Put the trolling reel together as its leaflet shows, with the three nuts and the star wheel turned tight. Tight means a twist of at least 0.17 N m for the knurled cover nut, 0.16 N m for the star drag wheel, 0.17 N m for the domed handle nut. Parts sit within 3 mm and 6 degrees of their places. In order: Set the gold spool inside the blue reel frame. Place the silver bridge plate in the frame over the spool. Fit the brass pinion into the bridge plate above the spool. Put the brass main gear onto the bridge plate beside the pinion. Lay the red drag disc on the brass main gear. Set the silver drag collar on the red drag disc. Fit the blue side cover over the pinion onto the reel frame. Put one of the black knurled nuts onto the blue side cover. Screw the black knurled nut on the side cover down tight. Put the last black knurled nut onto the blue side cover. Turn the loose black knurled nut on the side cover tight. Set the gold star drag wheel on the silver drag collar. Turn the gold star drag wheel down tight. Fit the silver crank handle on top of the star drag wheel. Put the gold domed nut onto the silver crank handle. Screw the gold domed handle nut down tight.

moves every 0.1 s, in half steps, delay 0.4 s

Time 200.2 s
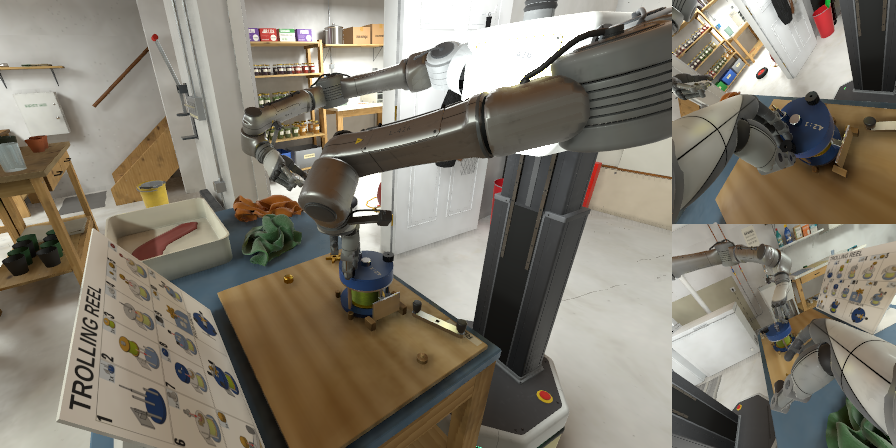C525 R479570475582557495494500400021t515524622i517577624m507547580r489543571e500513554 L506590390500600500484500401017t516465634i525431636m507431635r490456569e574505336

L504498502498598499500t500489497r500499497e446504578
L504498502498598499500t500488497r500499497
L504498500497600501500t500488497e466496557
L504496500497600501500t500488497r499499498
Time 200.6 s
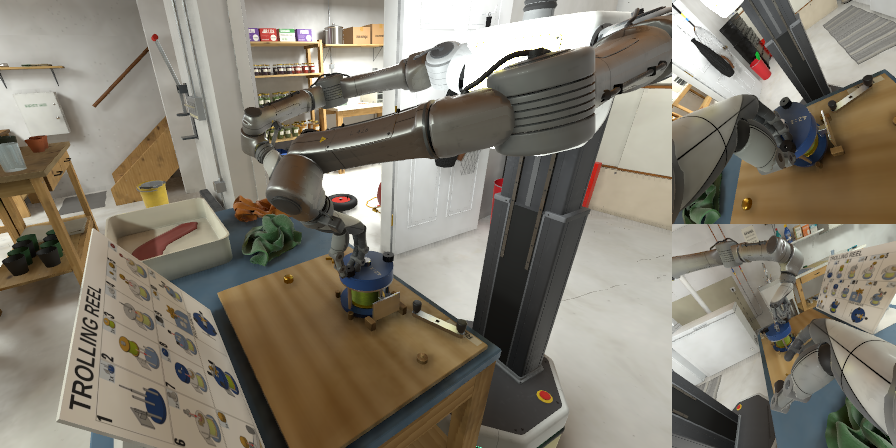C525 R479570475582557495494500400021t515524622i517577624m507547580r489543571e500513554 L506590390500600501426500432017t516465634i525432635m507432635r490456565e563509348

L504498500497596501500t500491497i500504499m500503499r500499499
L504498500498580499500t500497499i500501500m500501500r500500501e488492521
L504496500498556499500t500501500i500499500m500499500
L503498499497518501500
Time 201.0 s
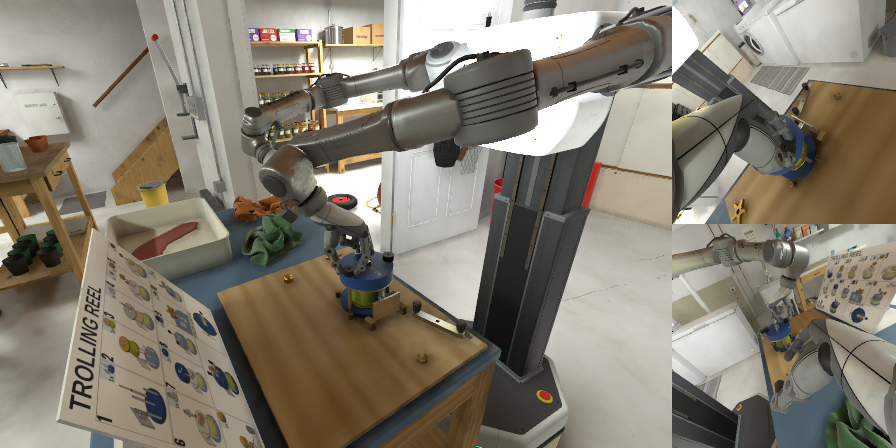C525 R479570475582557495494500400021t515524622i517577624m507547580r489543571e500513555 L506590390500600501400500500017t516466635i525432635m507432635r490455562e554508361

L503498499499478502500i500499500m500499500
L504498497500438500500t500501500i500499500m500499500
L504498497500410500500t500503500i500497500m500497500e504514495
L504500497500400500500t499504500i500495500m500496500
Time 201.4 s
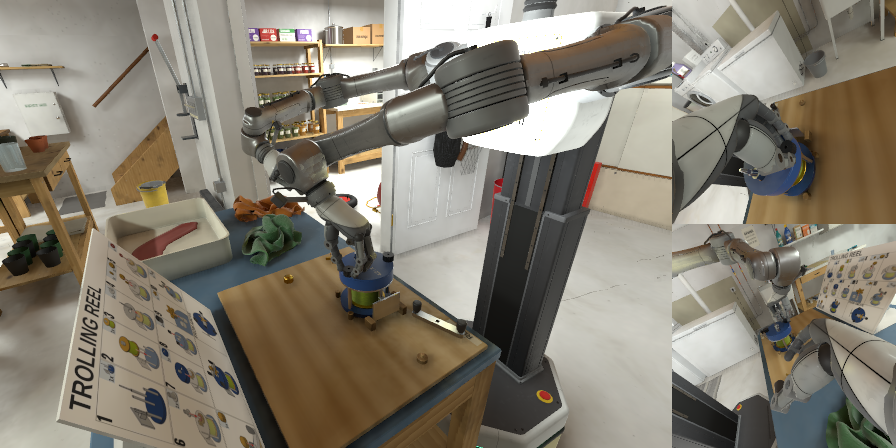C525 R479570475582557495494500400021t515524622i517577624m507547580r489543571e500513555 L506590390501600500413500549020t516467635i525431635m507431635r489455562e552506364

L504498497500398500500i500497500r500501501e519512469
L505498498502396501500i500499500m500499500r500501504
L505498498501396503500t500501499r500501506e538502441
L505498498502396501500r500501506
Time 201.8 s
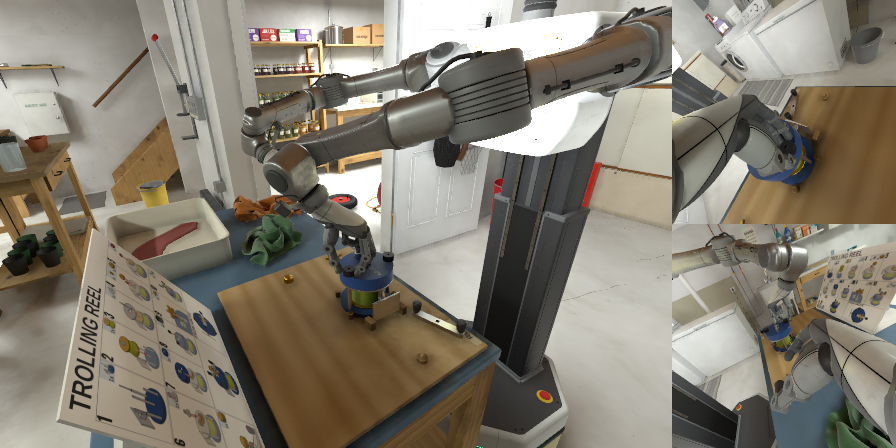C525 R479570475582557495494500400021t515524622i517577624m507547580r489543571e500513554 L506590390500600500400500500024t515469635i525429635m507429635r489455562e553508363

L504496497502398501500t501496500i500501500m500502500r500500506e559494429
L504496497502402501500i500504500m500505500
L504498500502412501500t501496500m500505500r500500502e558484441
L504498500504446502500t501495500i500504500m500505500
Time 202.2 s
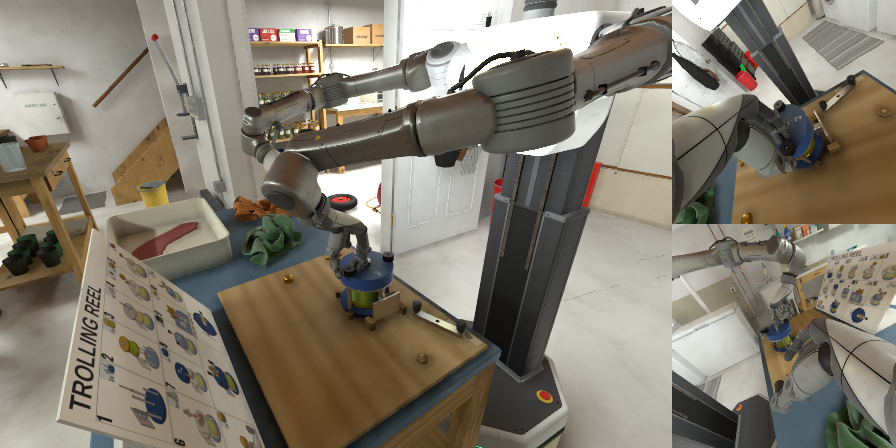C525 R479570475582557495494500400021t515524622i517577624m507547580r489543571e500513555 L506590390500600499429499430029t515472634i525427635m507427635r489456567e560509352

L504496500504480502500t500498500i500504500m500500499
L503498499i500499500m500501499
Lt500495498i500501499m500503498r500500499
L503498499499508502500t501492497i499502499m500505499r500500497
